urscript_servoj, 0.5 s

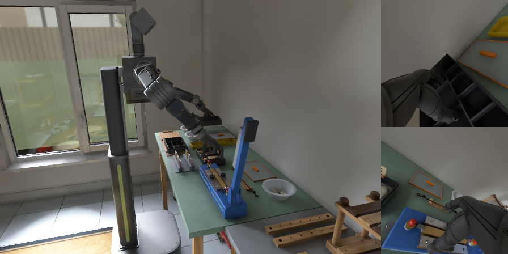R joints 17 87 -66 131 6 -55 101, 344 -359 143, 0 0 -100, 94 -34 0, 74, tips 13 -4 105, 20 83 106, 6 83 105, -9 34 55, -18 33 50. L joints 38 52 -59 69 58 -31 11, 573 377 80, 1 1 -100, -99 13 -1, 59, tips 13 -5 105, 20 -76 105, 6 -76 105, -8 -34 48, -18 -34 43. Torso joints 865. Base. Camera -12 -1377 652, 23 92 -32, 97 -25 -2
servoj([0.2923, 1.5237, -1.1551, 2.2830, 0.1027, -0.9680, 1.7541]) # right
rq_move(19) # right
set_thumb([0.013, -0.004, 0.105]) # right
set_index([0.020, 0.083, 0.106]) # right
set_middle([0.006, 0.083, 0.105]) # right
set_ring([-0.009, 0.034, 0.055]) # right
set_little([-0.018, 0.033, 0.050]) # right
servoj([0.6687, 0.9107, -1.0359, 1.2127, 1.0205, -0.5419, 0.1911]) # left
rq_move(69) # left
set_thumb([0.013, -0.005, 0.105]) # left
set_index([0.020, -0.076, 0.105]) # left
set_middle([0.006, -0.076, 0.105]) # left
set_ring([-0.008, -0.034, 0.048]) # left
set_little([-0.018, -0.034, 0.043]) # left
set_torso([0.865])
set_base([0.000, 0.000, 0.0000])

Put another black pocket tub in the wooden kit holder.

servoj([0.2931, 1.5223, -1.1545, 2.2819, 0.1043, -0.9686, 1.7522]) # right
set_ring([-0.009, 0.034, 0.054]) # right
servoj([0.5322, 1.1794, -1.0786, 1.5584, 1.4614, -0.4569, -0.4020]) # left
rq_move(116) # left
set_thumb([0.014, -0.023, 0.104]) # left
set_index([0.019, -0.067, 0.105]) # left
set_middle([0.005, -0.067, 0.104]) # left
set_ring([-0.008, -0.035, 0.047]) # left
set_little([-0.018, -0.035, 0.043]) # left
